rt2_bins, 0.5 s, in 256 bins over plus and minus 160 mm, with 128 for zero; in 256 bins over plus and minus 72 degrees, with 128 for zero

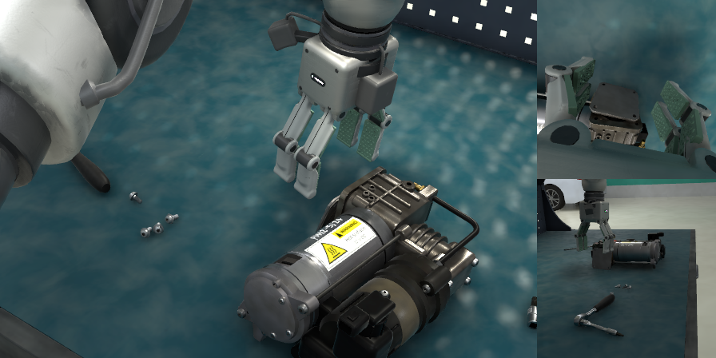R 682 547 81, -6 10 -99, 84 54 0, 83. Camera 475 -115 576, 17 78 -61, 98 -19 3

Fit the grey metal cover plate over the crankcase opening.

0 127 123 106 128 128 129 65
